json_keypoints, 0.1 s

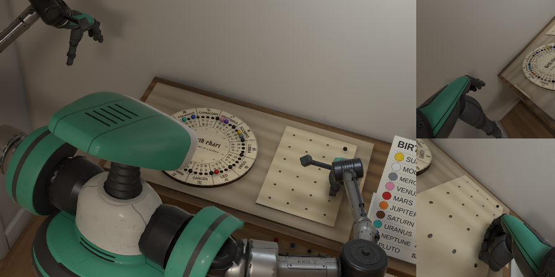R 608 -287 13, 1 1 -100, 97 25 1, 1, tips 17 34 106, 19 57 108, 7 43 74, -10 40 66, -21 39 60. L 431 397 286, 0 1 -100, -100 0 0, 96, tips 15 12 123, 21 -106 124, 4 -106 125, -13 -107 122, -28 -104 102. Base. Camera -614 -561 1414, 61 33 -72, 53 -85 5
{"right": {"points": [607.7, -287.5, 132.6, 598.1, -289.2, 12.5, 618.6, -283.9, 12.6], "thumb": [17.4, 33.9, 106.4], "index": [18.6, 56.9, 108.2], "middle": [6.5, 43.3, 73.7], "ring": [-9.6, 40.2, 65.7], "little": [-21.0, 39.0, 59.5]}, "left": {"points": [431.3, 396.5, 406.3, 373.3, 397.4, 286.3, 489.3, 397.2, 286.3], "thumb": [15.1, 12.0, 123.1], "index": [21.1, -105.7, 124.2], "middle": [4.0, -106.2, 125.3], "ring": [-12.5, -106.9, 121.6], "little": [-28.1, -104.4, 102.2]}, "base": [0.0, 0.0, 0.000]}

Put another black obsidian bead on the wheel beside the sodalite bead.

{"right": {"points": [607.6, -287.8, 132.1, 598.6, -289.3, 12.0, 618.0, -284.3, 12.2], "thumb": [17.9, 35.4, 104.8], "index": [19.4, 53.7, 106.2], "middle": [6.5, 43.3, 70.7], "ring": [-9.6, 40.2, 63.2], "little": [-21.0, 39.0, 57.6]}, "left": {"points": [431.3, 396.5, 406.3, 373.4, 397.3, 286.3, 489.4, 397.1, 286.3]}, "base": [0.0, -0.2, 0.000]}
